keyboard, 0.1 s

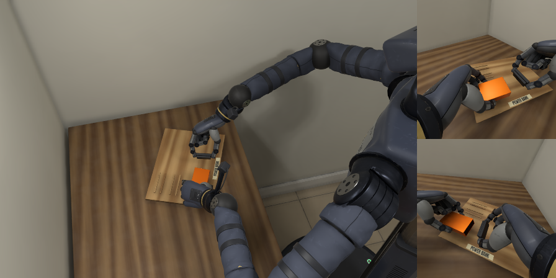R -29 1106 824, -5 87 -50, -100 0 9, 28, tips 15 17 124, 15 76 125, 6 45 63, -10 43 56, -22 42 51. L -46 1131 724, 13 76 64, 98 1 -21, 29, tips 15 -16 124, 15 -74 125, 6 -45 63, -10 -42 56, -22 -42 51. Base. Camera 1192, -1 78 63, 100 1 0

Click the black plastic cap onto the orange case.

R> d1 f3 s6 k1 e1 l1 x15 L> x15
